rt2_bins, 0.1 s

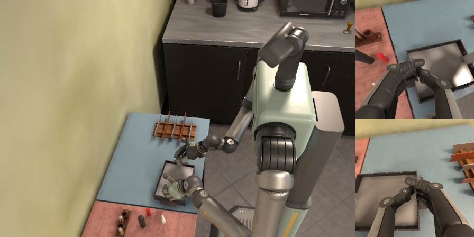R 455 -89 924, 72 -5 -69, -6 -100 0, 0, tips 0 -7 144, 23 -10 139, 0 8 146, -23 7 146. L 473 114 929, 57 -27 -78, -39 -92 3, 0, tips 0 8 144, 23 10 139, 0 -7 146, -23 -2 146. Base. Camera 233 844 2208, 15 -68 -72, -98 -17 -5

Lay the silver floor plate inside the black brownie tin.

0 128 128 124 128 128 128 255 128 128 128 128 128 128 128 128 128 128 128 128 127 128 124 128 128 128 255 128 128 128 128 128 128 128 128 128 128 128 128 128 128 128
